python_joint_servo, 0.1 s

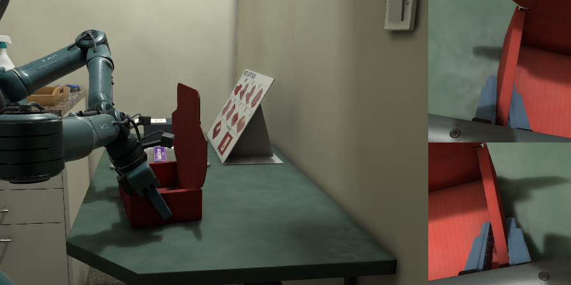R joints 96 37 -99 117 64 -73 75, 484 -92 830, 49 10 -87, 17 -98 -1, 17. L joints 120 28 -127 126 -117 67 -67, 454 128 823, 56 10 -82, 17 -99 0, 9. Torso joints 245. Base. Camera 467 -985 1185, 13 96 -23, 99 -13 1
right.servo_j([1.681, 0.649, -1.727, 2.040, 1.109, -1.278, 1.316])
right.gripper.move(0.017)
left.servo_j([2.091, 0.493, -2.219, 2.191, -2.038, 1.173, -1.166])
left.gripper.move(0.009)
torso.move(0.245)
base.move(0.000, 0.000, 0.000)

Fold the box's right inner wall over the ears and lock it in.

right.servo_j([1.697, 0.661, -1.772, 2.083, 1.002, -1.259, 1.388])
right.gripper.move(0.000)
left.servo_j([2.092, 0.489, -2.221, 2.197, -2.054, 1.178, -1.156])
left.gripper.move(0.000)
torso.move(0.242)
